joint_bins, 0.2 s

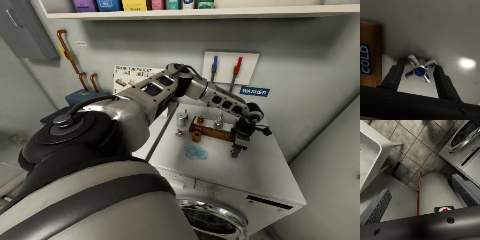R joints -12 133 39 94 -45 104 -151, 359 -310 420, 0 0 -100, 0 100 0, 110. L joints 92 36 -114 82 -85 67 -14, 503 212 22, 0 0 -100, -85 -52 0, 52. Torso joints 439. Base. Head 55 38. Camera 90 71 475, 46 64 -61, 82 -58 0

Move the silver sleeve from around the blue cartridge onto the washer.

128 128 128 128 128 128 128 255 137 131 132 133 132 138 123 120 128 128 128 128 128 128
